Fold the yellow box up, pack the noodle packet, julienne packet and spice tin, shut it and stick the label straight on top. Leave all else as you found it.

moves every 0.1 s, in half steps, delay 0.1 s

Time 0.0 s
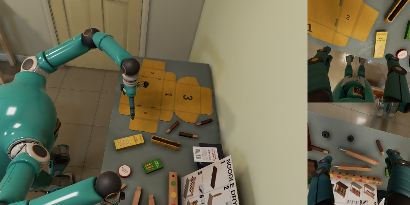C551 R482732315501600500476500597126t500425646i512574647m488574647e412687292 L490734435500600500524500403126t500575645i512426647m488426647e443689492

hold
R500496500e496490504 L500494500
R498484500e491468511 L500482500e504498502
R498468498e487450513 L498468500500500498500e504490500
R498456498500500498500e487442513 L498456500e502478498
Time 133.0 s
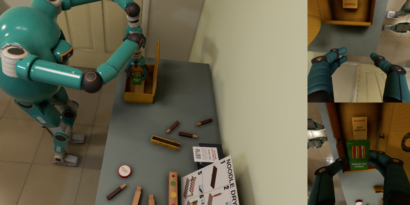C551 R498745491509600499600491496043t500470645i512530646m488530647e450698432 L490739550508600500400508504056t500537645i512464647m488464646e445693609

Rt500510498i500494500m500493499
hold
hold
hold
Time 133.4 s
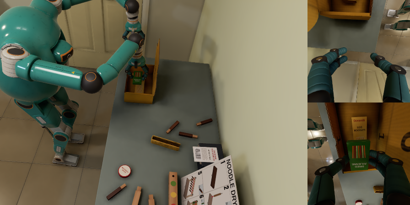C551 R498745491509600500600491496043t500470645i512531647m488531647e450698431 L490739553508600499400508504056t500537645i512464647m488464646e442691614

R500502500498498500500
R510516501489500505500
R518530502479502512500
R517546504481500510500
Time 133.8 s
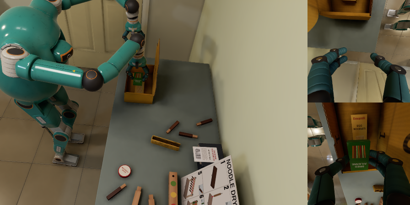C551 R500748490505600494600494496043t500470645i512531647m488531647e451698434 L490739553508600499400508504056t500537645i512464647m488464646e442691614

R510558503489500505500
R506564499494500501500e500522518
R502558500
R500544500
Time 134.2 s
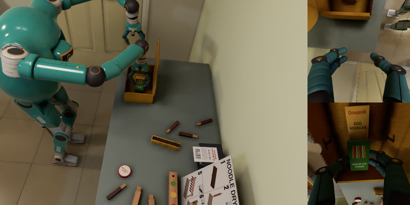C551 R502759491501599486600498496043t500470645i512531647m488531647e451702444 L490739553508600499400508504056t500537645i512464647m488464646e442691614

R500532500i500492498
R500516500
R500504500
hold
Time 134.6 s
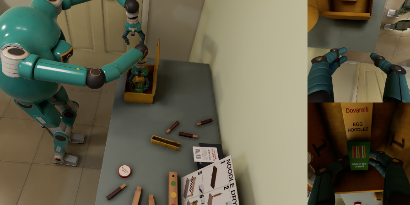C551 R502766491502599486600498497043t500470645i512531647m488531647e451705444 L490739553509600499400509504056t500537645i512464647m488464646e442691614

hold
Rt500507498i500495499m500494499 L484502504502514500500t500496500i500504500m500504500
Rt500502500i500498500m500498500 L471500507502530500500t500489500i500511500m500511500
Rt500499500i500501500m500501500 L465498510502534502500t500497500i500503500m500502500
R500498500t500498500i500502500m500502500 L465500510502534502500t500498500i500502500m500502500
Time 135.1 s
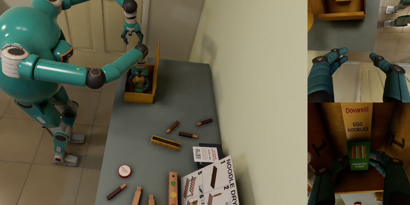C551 R502766491502599486600498497044t500470645i512531647m488531647e451705444 L486739554509600499401509515048t500533645i512468647m488468647e440691616

R500486500t500497500i500503500m500503500 L465500510500534502500t500498500i500501500m500501500
R500468500t500496500i500504500m500504500 L465500510500534502500t500495499i500504499m500504499
R502438500t500496500i500503500 L467498510502534502500t500497500i500503500m500503500
R500420496m500502500 L467500508502534502500t500500501i500501500m500501500
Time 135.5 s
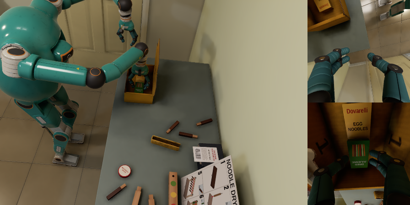C551 R502763491502599486600498497050t500466645i512534647m488534647e451704443 L478739556507600498409507540041t500529645i512471647m488471646e436691621

R491426475502500500500 L465500508502534504500t500497500i500502500m500502500
R482446450504500500500 L465502508502534504500t500497500i500503500m500503500
R476464426506500497500e486484407 L467500508502534502500i500502500m500502500
R470476415508500497500 L465498508500534502500t500495499i500505499m500504499
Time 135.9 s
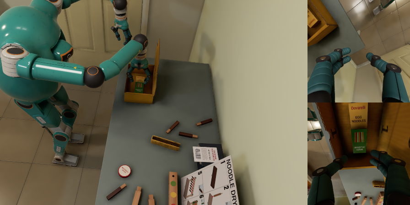C551 R500749487502599487600497497055t500464645i512536647m488536647e451697436 L472739558505600498420505560037t500527645i512473646m488473646e432690624

R468482409510500497500 L465500508500534502500t500499500i500501500m500501500
R468482409508500497500 L465500510502534502500t500501500
R470480409508500497500 L467500508502534502500
R471480407508500497500t500496500i500504500m500504500 L467500508502534502500
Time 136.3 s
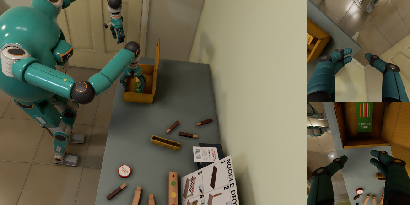C551 R493742466506600494600494497055t500464645i512536647m488536647e444696412 L463739560504600498441504581031t500524645i512476646m488475646e428689628

R475486406506500497500t500487500i500512500m500512500 L465500508502534502500
R481490405506500499500i500512500m500512500 L465500510502534502500
R493496402502500502500t500491500e447486442 L467500510502534504500
R503502397498500502500 L467500508502534504500
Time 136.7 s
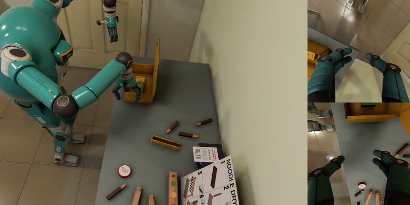C551 R487739445509600499600491496073t500454646i512545647m488544647e431695393 L455739562503600499465502594033t500525645i512476646m488475646e424688631

R507504397496500504500 L467500508500534502500
R509506396496500504500 L465502508500534502500
R509506398496498502500 L465500510502534502500
R509506396496498502500 L469500510502530502500
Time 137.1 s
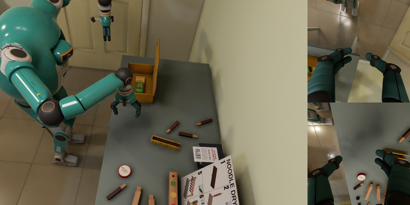C551 R488739422506600498600493497080t500451646i512548647m488548647e422692385 L447739564501600499491501600033t500525645i512476646m488475646e419686634

R511506396496500502500 L482500504502518502500
R511506396496500502500 L494500501
R511506396496500502500 L500500500
R509506398496500500500e487492491
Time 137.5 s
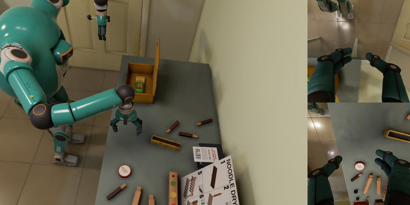C551 R489741402505600496600495498080t500451646i512548647m488548647e417692381 L443739565500600500505500600033t500525645i512476646m488475646e417685635

R508514407496500500500
R507524417496500502500
R505542437
R503560457
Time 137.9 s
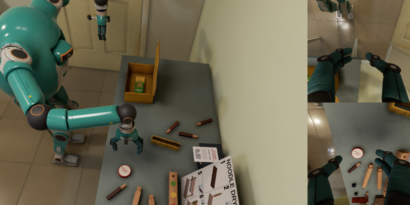C551 R491743380503600494600497498080t500451646i512548647m488548647e416692380 L443739565500600500505500600033t500525645i512476646m488475646e418685635

R503572472
R502570482
R499544492
R500514498
